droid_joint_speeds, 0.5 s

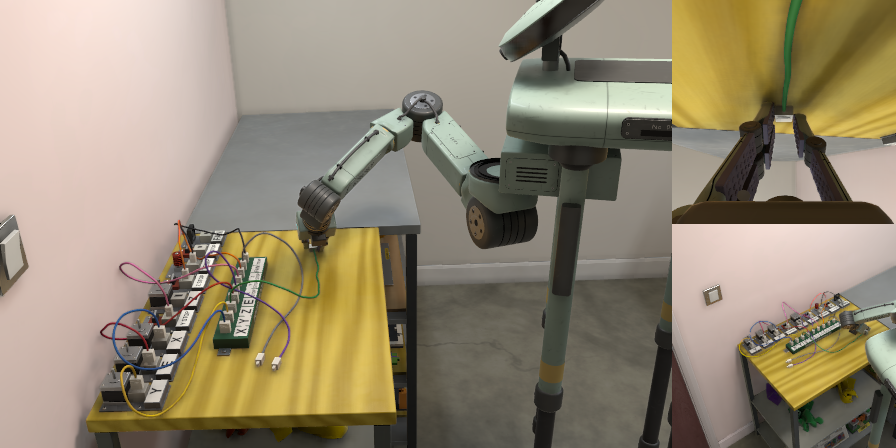R joints 56 111 -95 129 72 -103 -47, 672 -99 28, 32 -61 -72, 88 47 -1, 20. Torso joints 609. Base. Camera 129 1279 754, 30 -86 -42, -95 -31 -5

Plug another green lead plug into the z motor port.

[0.01, 0.00, 0.01, 0.00, 0.00, 0.01, 0.00, 1.00, 0.000, 0.000, 0.000, 0.000]
